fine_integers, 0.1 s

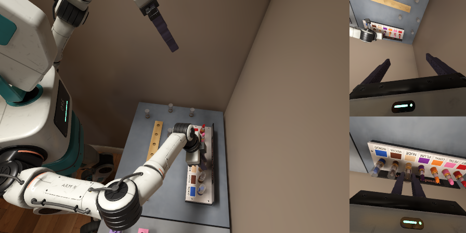R 634 -233 95, 40 -15 -91, 37 93 0, 24. L 533 39 550, 50 0 -87, 0 100 0, 128. Base. Camera 383 -514 858, 21 58 -79, 96 -28 5
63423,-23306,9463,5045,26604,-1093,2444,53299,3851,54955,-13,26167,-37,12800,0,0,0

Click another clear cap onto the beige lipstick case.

63393,-23286,9391,5042,26644,-1079,28,53292,3876,54951,-17,26165,-42,12800,3,-1,-1
